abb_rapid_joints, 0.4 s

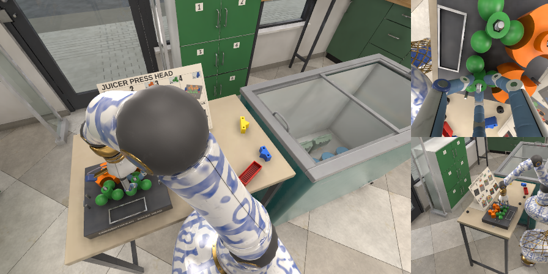R joints -57 21 -21 113 7 51 48, 372 247 98, -2 -5 -100, 97 -26 -1, 21, tips 0 -19 146, 16 8 146, -16 8 146. Torso joints 524. Base. Head -21 51. Camera 11 124 692, 59 -22 -78, -35 -94 0
MoveAbsJ [-56.7,20.5,-20.5,112.7,6.9,51.1,47.7], vmax, fine, tool0;
g_MoveTo 20.6;
Set_thumb [0.0,-18.8,145.9];
Set_index [15.6,8.4,145.5];
Set_middle [-16.3,8.5,146.4];
Set_torso [523.6];
Set_base [0.0,0.0,0.0];
Set_head [-20.6,51.0];

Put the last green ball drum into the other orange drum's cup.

MoveAbsJ [-56.7,20.3,-20.6,112.5,6.8,51.6,47.8], vmax, fine, tool0;
g_MoveTo 25.7;
Set_thumb [0.0,-22.4,145.5];
Set_index [18.5,10.0,145.0];
Set_middle [-18.7,10.3,146.0];
Set_base [0.0,0.2,0.0];
